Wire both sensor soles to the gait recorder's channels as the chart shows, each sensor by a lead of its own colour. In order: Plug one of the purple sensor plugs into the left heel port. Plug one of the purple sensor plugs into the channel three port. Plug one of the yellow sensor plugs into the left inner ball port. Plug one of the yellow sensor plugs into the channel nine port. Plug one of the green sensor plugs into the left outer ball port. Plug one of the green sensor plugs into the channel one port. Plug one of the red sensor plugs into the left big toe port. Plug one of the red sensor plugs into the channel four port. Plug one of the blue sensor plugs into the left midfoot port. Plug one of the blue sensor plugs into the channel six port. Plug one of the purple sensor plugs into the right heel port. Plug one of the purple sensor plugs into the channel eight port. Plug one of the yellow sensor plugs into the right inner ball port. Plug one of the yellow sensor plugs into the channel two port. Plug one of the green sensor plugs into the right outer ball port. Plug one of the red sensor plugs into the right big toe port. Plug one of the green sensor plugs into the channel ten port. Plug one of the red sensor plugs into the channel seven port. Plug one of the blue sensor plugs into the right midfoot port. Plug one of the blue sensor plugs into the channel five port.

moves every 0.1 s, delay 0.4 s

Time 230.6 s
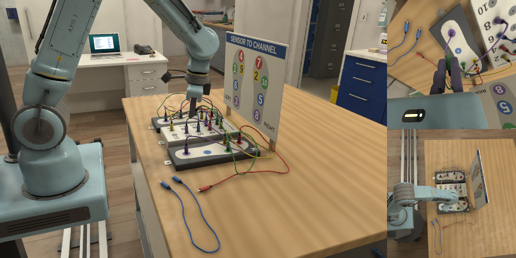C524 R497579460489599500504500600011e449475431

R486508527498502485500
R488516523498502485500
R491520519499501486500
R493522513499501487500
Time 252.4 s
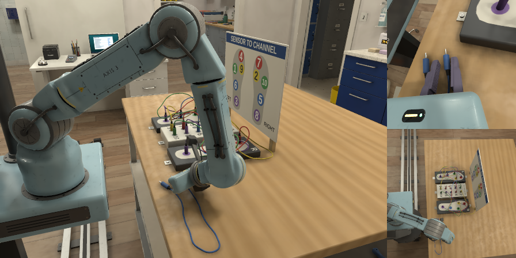C524 R490617430441553561572500569023e494513403

R501502501500500499488
hold
hold
hold
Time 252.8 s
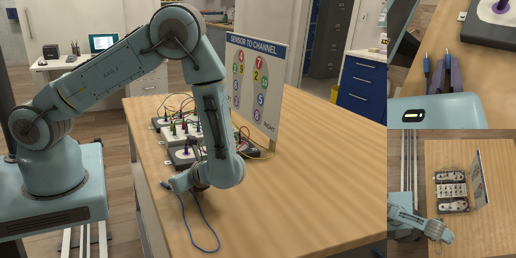C524 R490617430441552562572500569012e494514402

R502493501496503497500
R503483502493507494500
R502475502491509492500
R504474502489510491500
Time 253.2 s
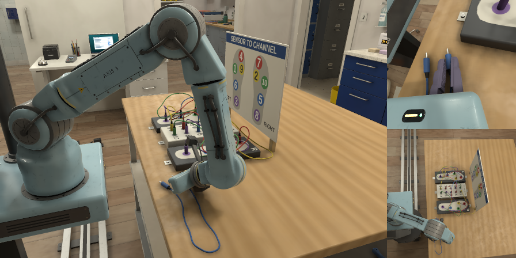C524 R490617430441552561572500569011e494514402

R505474503488510491500
R504473503488510492500
R504474503487510492500
R505474503486511493500
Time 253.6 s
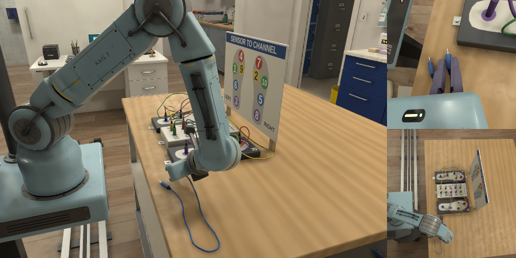C524 R491610430453564561579500561011e487504406

R505474503487510494500
R505474503487510494500
R506475505486510494500
R507476507486511494500
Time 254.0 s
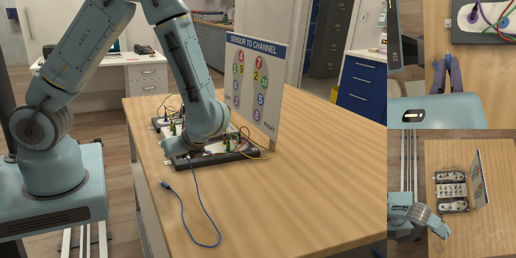C524 R493598432471580553588500548011e472488414

R509478511486511495500
R511481515485511496500
R513487518485510497500
R514491520485511497500
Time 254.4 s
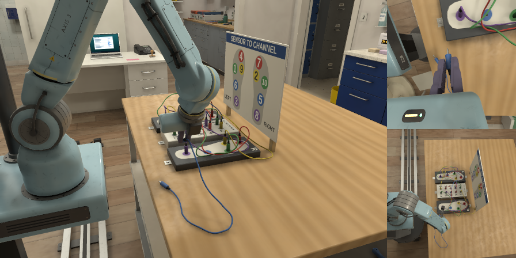C524 R495587433486591539594500534011e455477421

R514495521486511497500
R514498522486511498500
R514500522485511499500
R514501523485511500500
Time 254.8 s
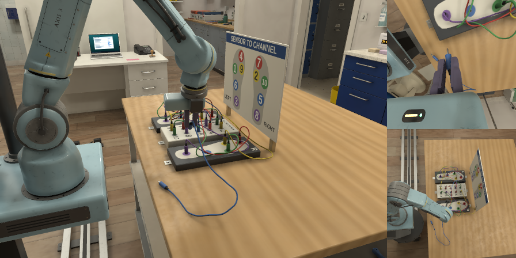C524 R500580440496598519598501518011e444473428

R513504522485510500500
R513507520485510500500
R511513518485511501500
R509518515485511502500
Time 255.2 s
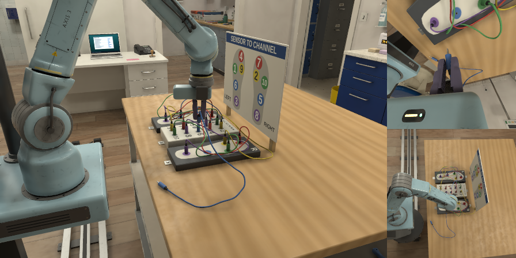C524 R505579448500600500600500503011e444475441

R506522510485510502500
R503525505486510503500
R501528501485507503500
R500530499485504504500
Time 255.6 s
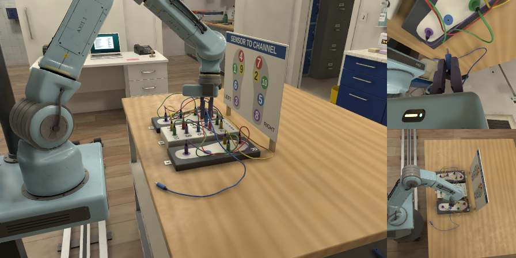C524 R511583458496597475599500485011e448484457

R499527499490502503500
R500522498495501501500
R500513499
hold
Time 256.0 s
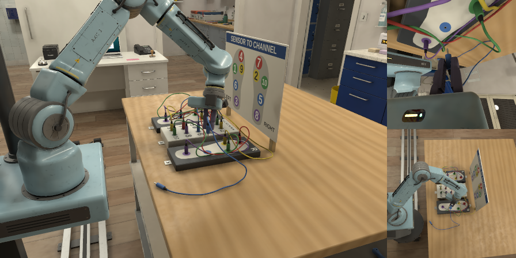C524 R513594460488588455596500473011e454497473

hold
hold
R499504501
R499509502
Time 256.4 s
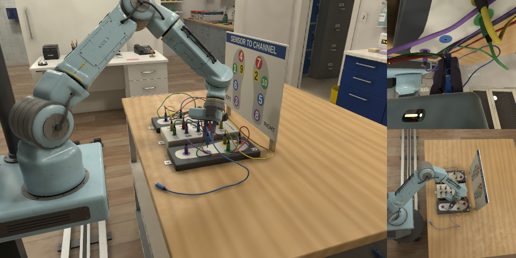C524 R512602460485585449596499471011e458506480

R500510502
R500508500
R500508500
R500508500
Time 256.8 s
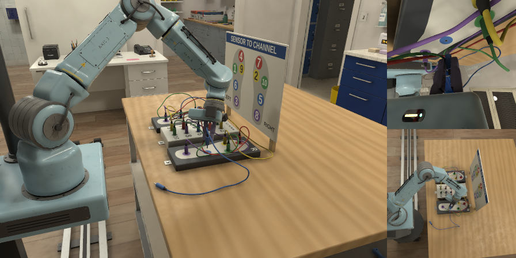C524 R512603460485585449596499471011e458506480

R500509500
R499510499500500501500
R499511500
R499511500
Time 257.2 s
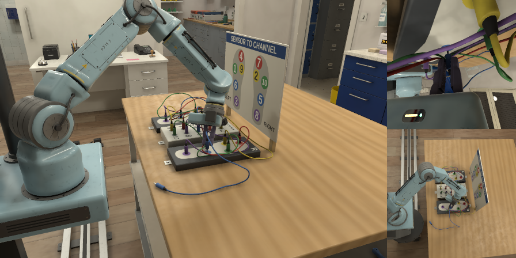C524 R512607460486585449596499472011e459509482

R499510499
hold
R499502499
R499499499
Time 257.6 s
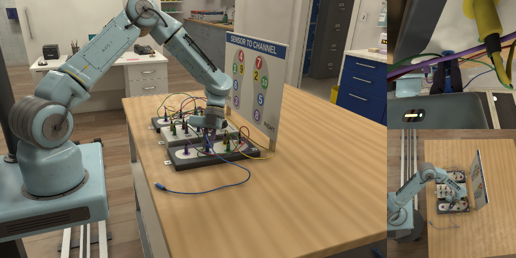C524 R513609460485585449596500472011e460511482

R499498499
hold
hold
R499498500499500500512
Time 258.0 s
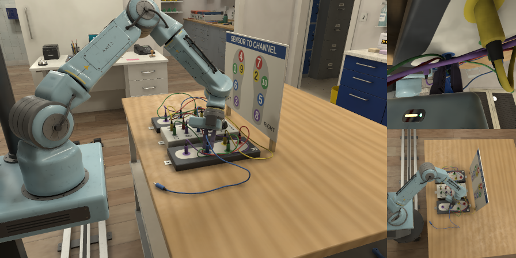C524 R513610460485585449596500472011e460511483

hold
hold
hold
R500496500
R503489501
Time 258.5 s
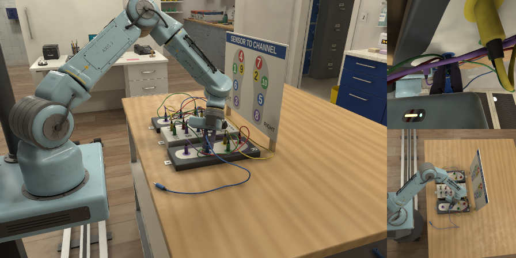C524 R512610460486585449596500472011e460511483

R504481501
R502474500
R500467500
R500462500
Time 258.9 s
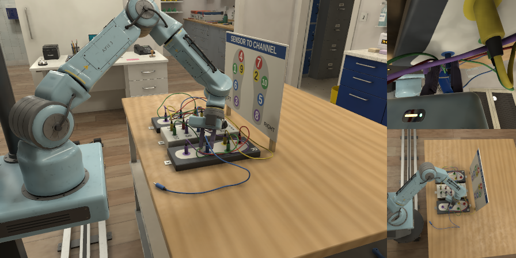C524 R513609460485585449596500472023e460511483

R501461500
R501462500
R500466500
R500471500
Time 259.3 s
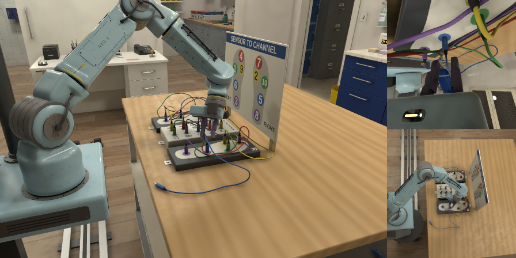C524 R513598461485585449596500472023e457505479

R500480500
R500491500
hold
hold
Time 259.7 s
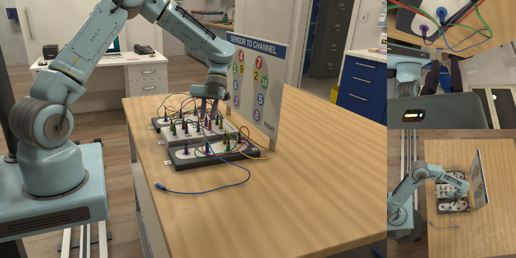C524 R514581461485585449596500472023e452497475

hold
R496501491505495499500
R491502483511490498500
R488501478513488497500
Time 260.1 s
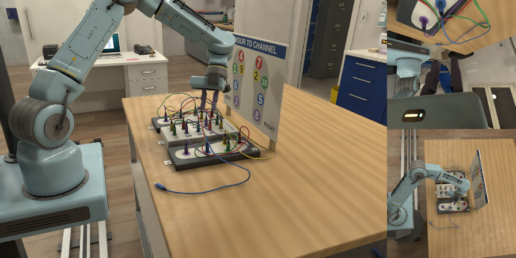C524 R514576461485585449596500472023e450495473

R488502479513487498500
R488503479513487499500
R488502479513488499500
R488502480513487500500
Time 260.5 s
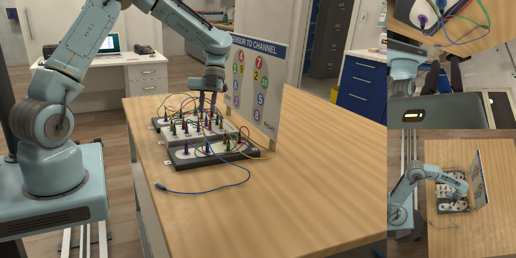C524 R512577457490589455598500479023e448490468

R487502479514487501500
R487502479513488502500
R487502479513487502500
R487504480513487503500
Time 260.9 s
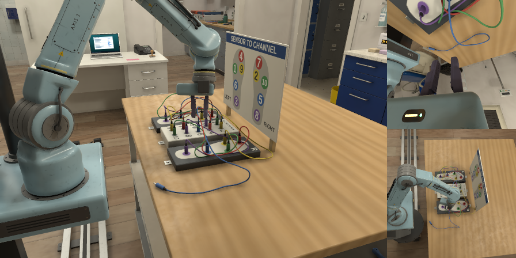C524 R507578448500596472600500498023e443480454

R487506480513488503500
R487510481513488504500
R487512482512487504500
R488515483512487505500
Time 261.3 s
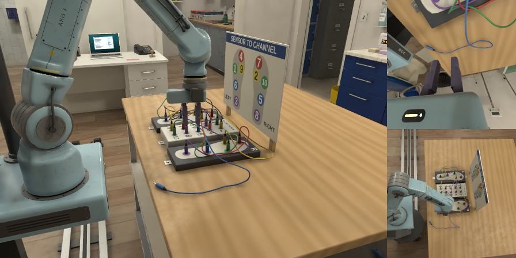C524 R501579439501600492598500518023e440473438

R489517485512487506500
R490519487512487507500
R490522488512487507500
R491522489511487507500
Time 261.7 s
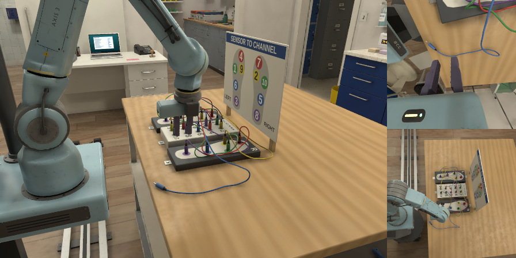C524 R495583430496599511593500536023e443472428

R492522490511487508500
R492523491511487508500
R492523491510487508500
R491522490509487509500
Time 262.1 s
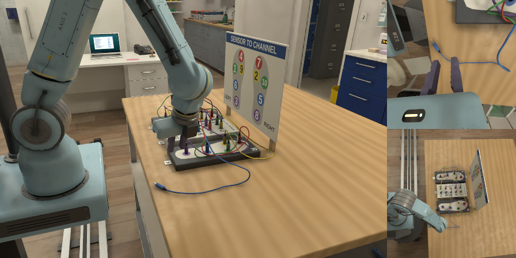C524 R491591424483595526584500554023e454476421

R493519491508489508500
R495512495505494505500
R499504498501498502500
hold
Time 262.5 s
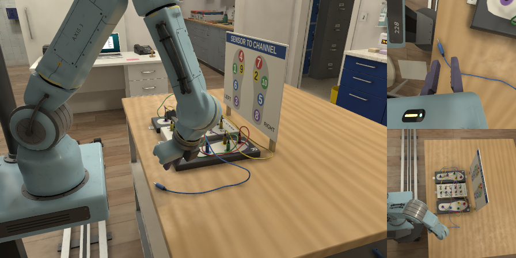C524 R487601420466587536572500569023e468485414

R500500500
R499501501501500501500
R496505502504500505500
R493509504508500510500
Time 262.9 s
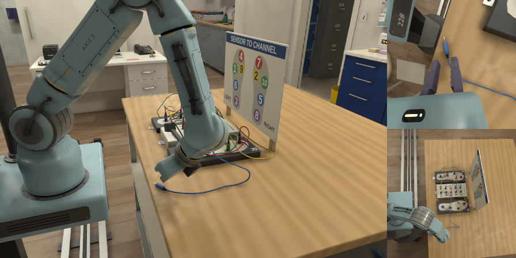C524 R485607418455581538564500576023e476492411

R492510505510501512500
R492510505510501512500
R491511504511500512500
R492511504510500512500
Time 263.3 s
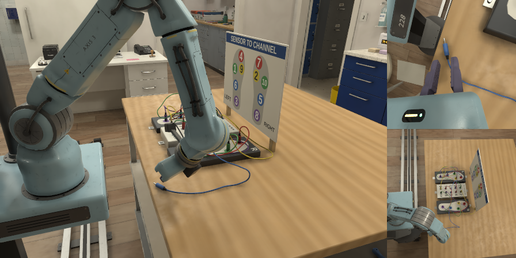C524 R484608418452578540564500577023e478493410

R494511503507500508500
R496512503503500504500
R498510502501500501500
R500507501
